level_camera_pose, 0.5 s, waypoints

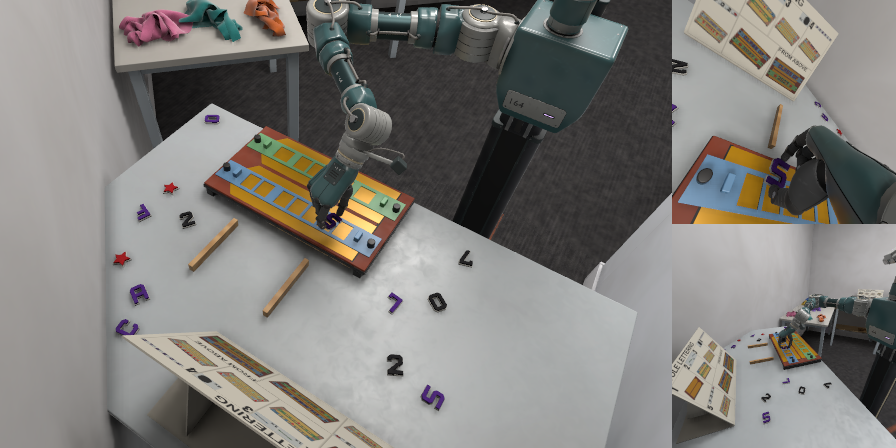R 42 826 645, 0 100 0, -70 0 -71, 23, tips 15 21 124, 15 73 125, 6 45 63, -10 43 56, -22 42 51. Base. Camera 886, 5 79 61, 100 -6 0
R511706411500600500430500429023t500500500i500500500m500500500r500500500l500500500 B500500500

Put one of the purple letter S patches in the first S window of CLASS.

R493710430500600499446499416008t501511498i500489498l501499501
